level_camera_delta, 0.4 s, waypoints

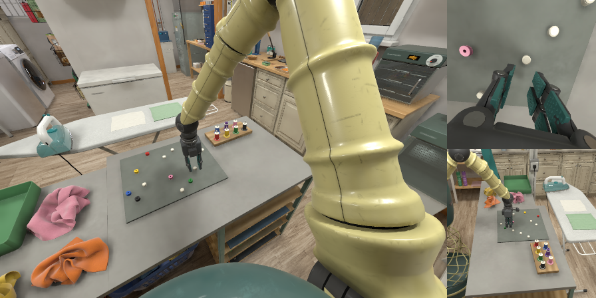R -138 550 532, 0 100 1, 95 0 32, 34. Base. Camera 626, 0 65 76, 100 0 0

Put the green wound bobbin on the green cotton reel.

R480510452499500500500 B500500500
